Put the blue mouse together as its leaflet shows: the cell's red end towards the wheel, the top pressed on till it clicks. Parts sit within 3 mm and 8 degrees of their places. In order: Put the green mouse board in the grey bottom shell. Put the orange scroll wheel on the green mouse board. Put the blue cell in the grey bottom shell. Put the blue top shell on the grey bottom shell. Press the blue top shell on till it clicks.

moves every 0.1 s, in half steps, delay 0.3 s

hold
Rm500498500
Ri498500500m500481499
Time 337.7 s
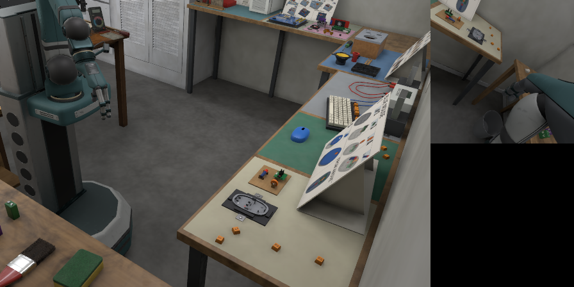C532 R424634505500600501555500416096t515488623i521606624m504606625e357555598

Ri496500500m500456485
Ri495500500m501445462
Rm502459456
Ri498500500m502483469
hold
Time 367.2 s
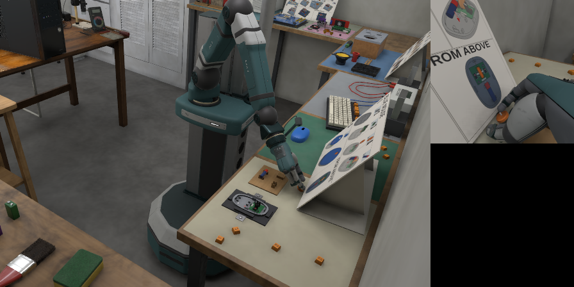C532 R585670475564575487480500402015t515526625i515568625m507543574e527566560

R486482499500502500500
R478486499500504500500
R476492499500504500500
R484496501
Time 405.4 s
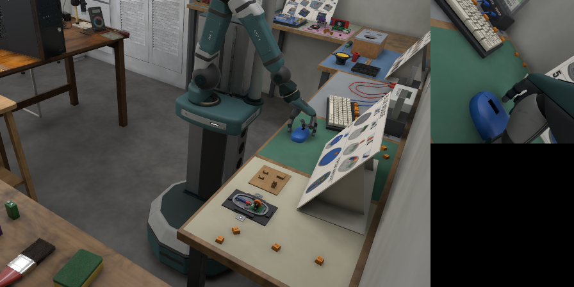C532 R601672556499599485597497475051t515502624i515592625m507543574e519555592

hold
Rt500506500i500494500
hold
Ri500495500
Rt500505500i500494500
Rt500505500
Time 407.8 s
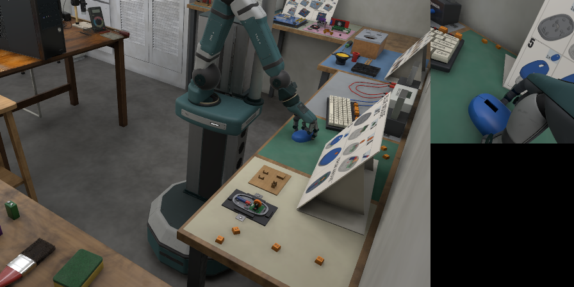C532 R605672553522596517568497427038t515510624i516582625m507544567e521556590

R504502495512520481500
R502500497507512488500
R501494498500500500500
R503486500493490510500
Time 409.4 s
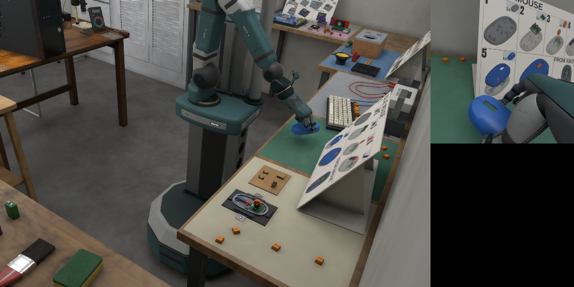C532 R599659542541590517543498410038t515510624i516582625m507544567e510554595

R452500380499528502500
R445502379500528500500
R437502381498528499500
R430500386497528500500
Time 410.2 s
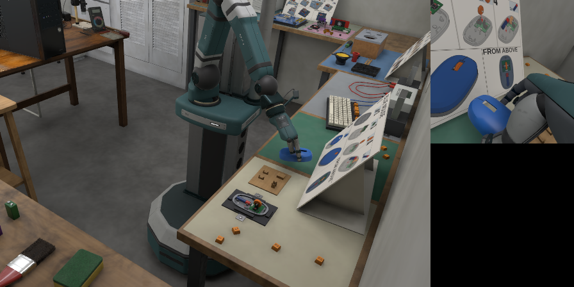C532 R579659494544590500504498400038t515510624i516582625m507544567e517557579

R406500405500526500500
R409500405500524500500
R422502407499520502500
R434502411499516502500
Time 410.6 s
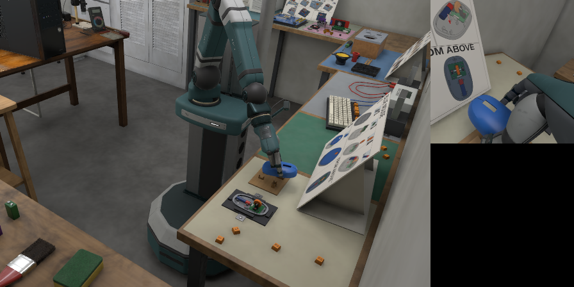C532 R561660473543590492485498401038t515510624i516582625m507544567e515559569

R449508427497512500500
R462514447497508500500
R477520468
R488522483500502500500
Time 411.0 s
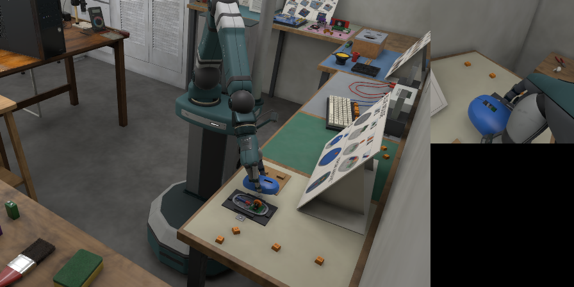C532 R547660454541590486471499404038t515510624i516582625m507544567e514564559

R492514494
hold
hold
R500500500
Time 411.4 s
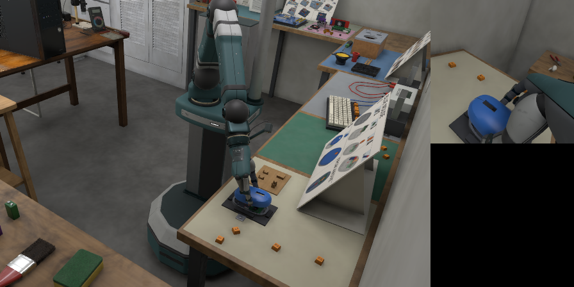C532 R543664448541590485468498405038t515510624i516582625m507544567e514566554

R500498500
R500488500
R500478500
R500476500t502505500i500495500
R500480500500500500500
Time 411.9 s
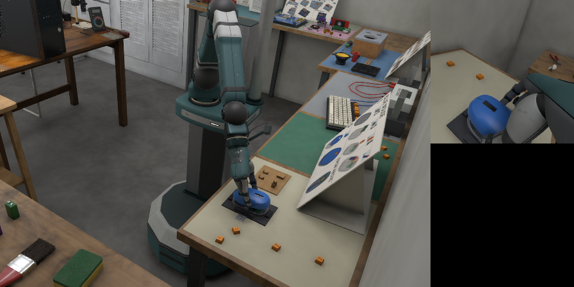C532 R542664448540590485468498405038t515510624i516582625m507544567e514566554

hold
hold
hold
B496500500
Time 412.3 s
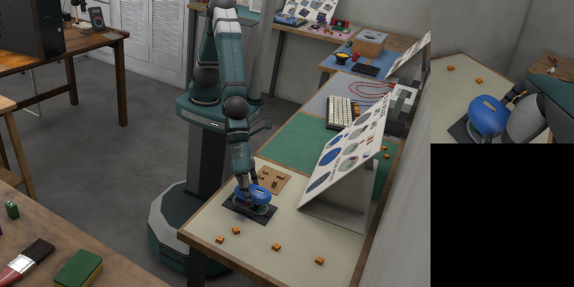C532 R542659448541590484468498405038t517510625i515582626m507544567e513565556

B485500500
R500498503t499505500 B471500500
B457500501
B448500501
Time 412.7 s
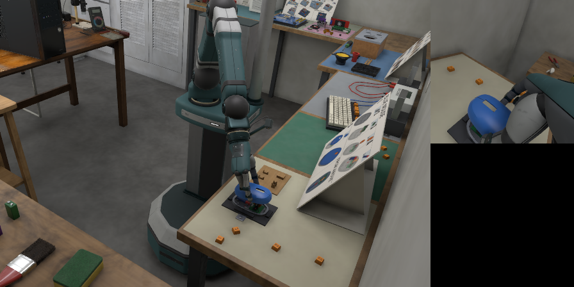C532 R543660449541590485468498405038t517510625i515582626m507544567e515565559

B444500500
B446500500
B453500500
B464500500
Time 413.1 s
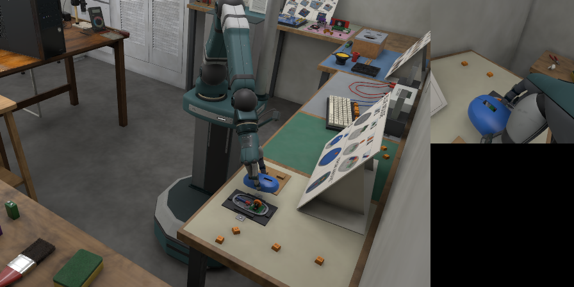C532 R553659466541590485468498405038t516510625i515582626m507544567e525565577

B478500500
hold
hold
hold
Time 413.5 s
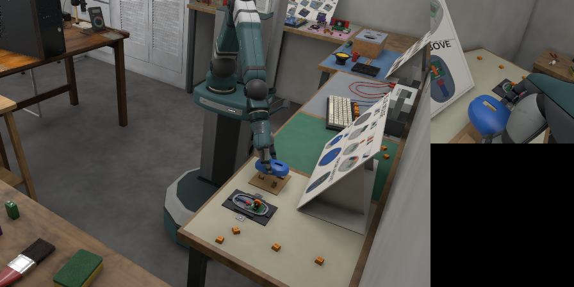C532 R561659483540590484468498405038t516510625i515582626m507544567e533565591

hold
R494498488
R487500470500500503500
R480502453501500506500
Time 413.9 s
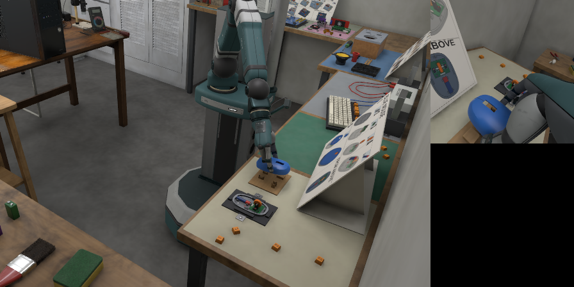C532 R562660483540590485468498405038t516510625i515582626m507544567e533565591

R472500440501500506500
R460500423500502507500
R452500410500502507500
R448500412500502507500
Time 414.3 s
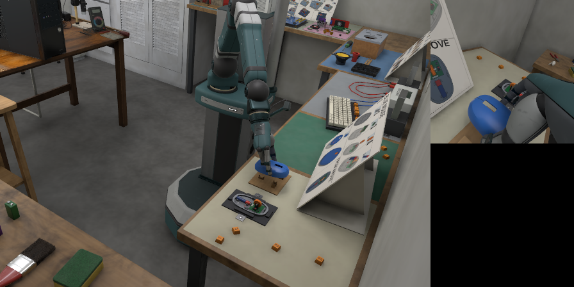C532 R559660476538591485468498405038t516510625i515582626m507544567e532569585

R451500421500500507500
R458504439498500506500
R466512455499500504500
R477518473
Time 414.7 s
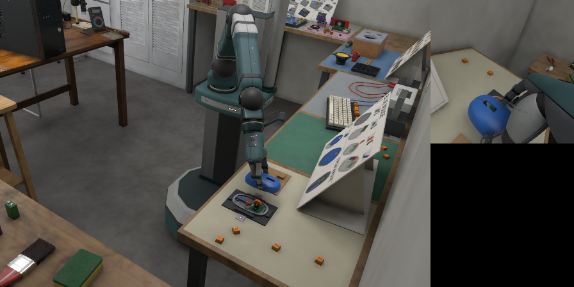C532 R549660457533593485467497406038t516510625i515582626m507544567e530579573

R490520487
R497512498
hold
hold
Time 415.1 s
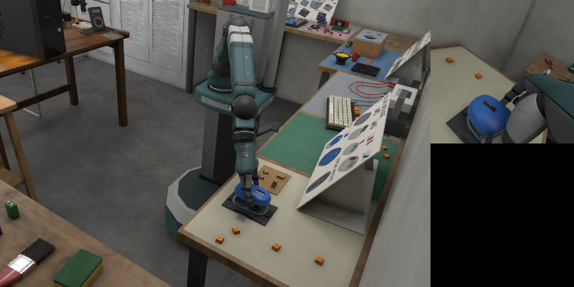C532 R543663449530594486467496406038t516510625i515582626m507544567e528585567

hold
R500510500500500500500
R500518500
R500518497
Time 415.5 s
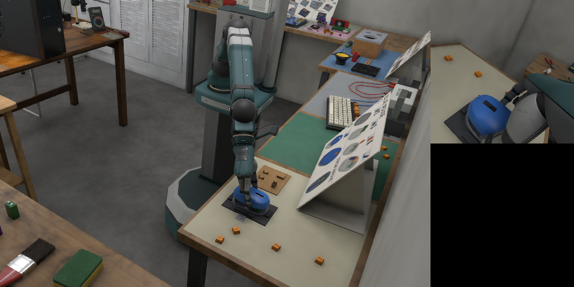C532 R542664449530594485467495406038t516510625i515582626m507544567e528585567

R500514500
R500512500
R500510500
R500506500
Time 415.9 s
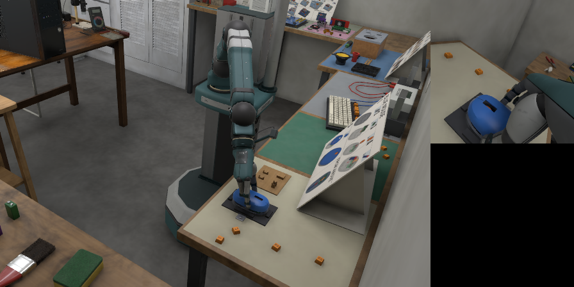C532 R542667448530594485467495406038t516510625i515582626m507544567e528586566

hold
hold
R500500500t500502500i500497500
R500496500t500499500i500499500
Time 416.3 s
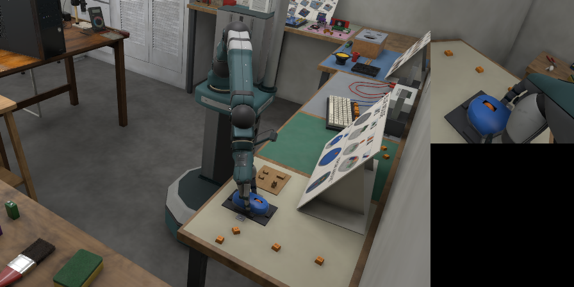C532 R542669448530594485467495406038t516510625i515582626m507544567e528587566

R500484500t500498500i500502500
R499472502t500496500i500505500
R501468506502498501500t500495500i500507500m500500502
R502474511506496505500t500496500m500499505
R505482524514492508500m500500505
R508490536520488510500m500500505
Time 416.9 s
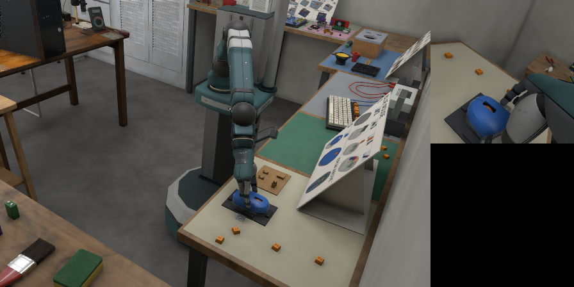C532 R542665449529594485467496406043t515507625i515586626m507544567e528585567

R509492539521488508500
R508494533520490507500
R505504521514492505500
R502512511508496503500
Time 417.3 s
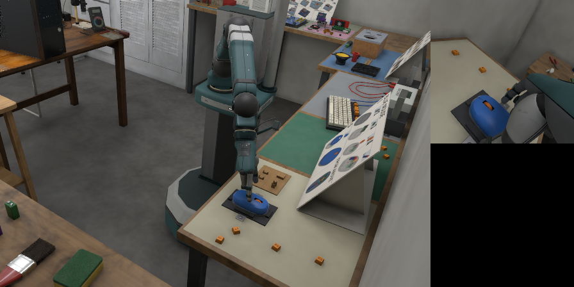C532 R544661455525597498474504404048t516504625i515590626m507544573e529583569

R499518504m500500501
R500520503
R502528501
R502534501
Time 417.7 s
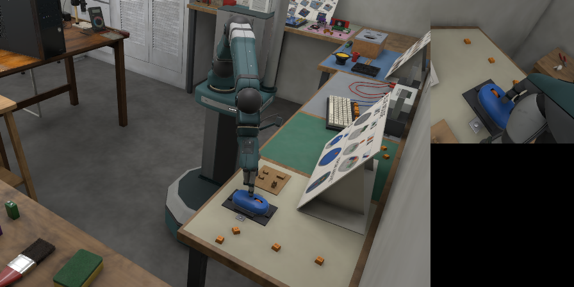C532 R544662459521597507478511403048t516504625i515590626m507544574e529583569

Ri499500500
R503530502507500500500
R503518502
R503506502i498501500
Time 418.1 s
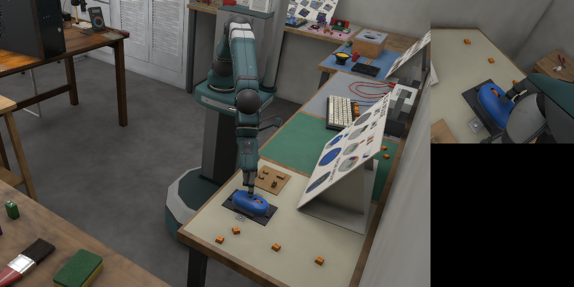C532 R544663459521598504478508403048t515504625i516589625m506544574e529582569

R504492501
R503484502
R502484501
Ri501500500
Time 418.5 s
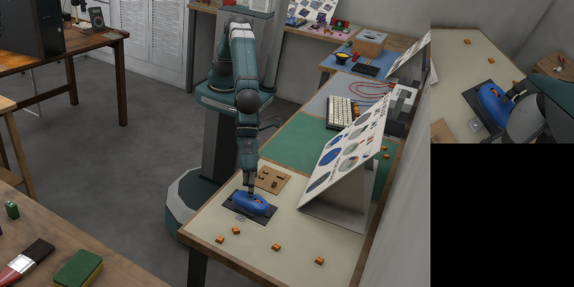C532 R544663459521598505479510403048t515504625i515590625m506544574e529582569

hold
hold
R500484503500502500500
R498470506497504498500
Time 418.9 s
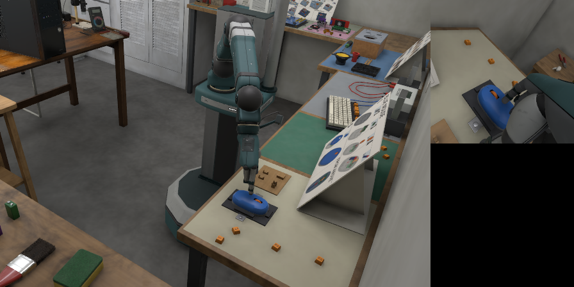C532 R544660459521597507478512403048t516504625i515590625m506544574e529582570

R495464516492510494500
R493466530488516489500
R492464541483524482500
R490466550478528479500
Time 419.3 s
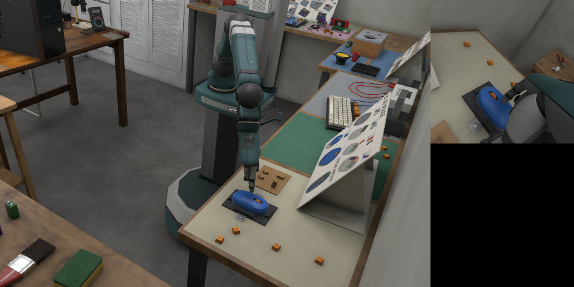C532 R544656460523597505476510403048t515504625i515590625m506544574e529578573

R489470549477526478500
R491474543480522480500
R493482532486516485500
R497488520493510490500
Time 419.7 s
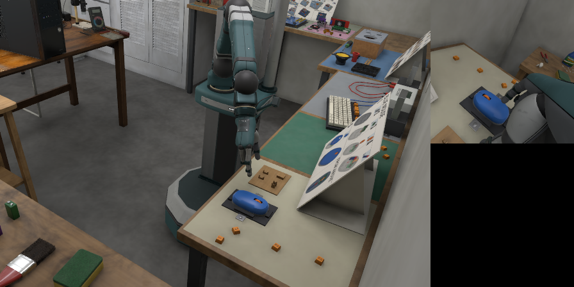C532 R543649469535593486460501408048t515504625i515590625m506544574e527567588

R498494509
hold
hold
hold
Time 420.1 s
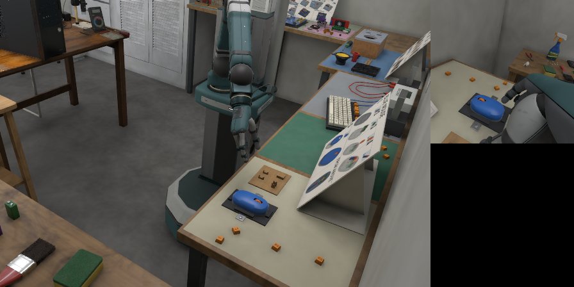C532 R542644475542586473451497413048t515504625i515590625m506544574e527563595

hold
hold
hold
hold
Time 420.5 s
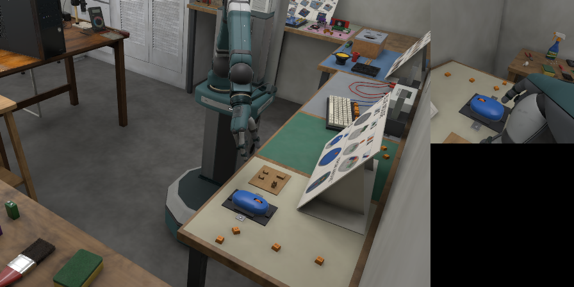C532 R542644475542587473451497413048t515504625i515590625m506544574e527563594

hold
hold
hold
hold
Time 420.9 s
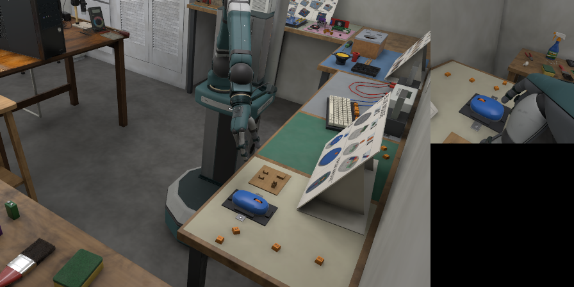C532 R542644475542587473451497413048t515504625i515590625m507544574e527563594

done
